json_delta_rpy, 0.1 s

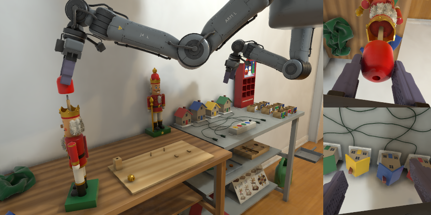R 398 -299 308, 27 -8 -96, -4 99 -9, 94. L 529 684 436, 15 31 -94, -92 40 -1, 46. Base. Camera -140 1022 520, 62 -74 -27, -78 -63 -5

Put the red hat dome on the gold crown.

{"left": {"position": {"x": -0.1, "y": -0.4, "z": -0.4}, "rotation": {"roll": 0.0, "pitch": 0.2, "yaw": 0.0}, "grip": 0.39}}
